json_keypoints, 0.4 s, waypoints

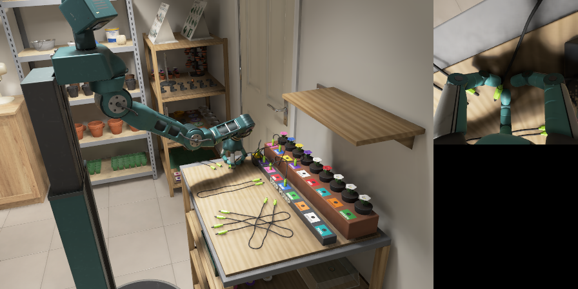R 555 190 10, 0 0 -100, 61 -79 0, 20, tips 0 -18 136, 16 9 136, -16 9 136. Base. Camera 115 -1185 808, 23 87 -43, 96 -28 -5
{"arm": {"points": [554.7, 189.4, 129.5, 542.7, 205.7, 9.6, 567.4, 174.1, 9.5], "thumb": [0.0, -18.4, 136.1], "index": [16.1, 9.3, 136.2], "middle": [-15.6, 9.0, 136.0]}, "base": [0.0, 0.0, 0.000]}

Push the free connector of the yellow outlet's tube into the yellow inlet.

{"arm": {"points": [554.7, 189.3, 127.2, 545.5, 201.3, 7.3, 563.9, 177.5, 7.2], "thumb": [0.0, -14.9, 136.2], "index": [10.3, 6.3, 136.2], "middle": [-10.5, 6.4, 136.1]}}
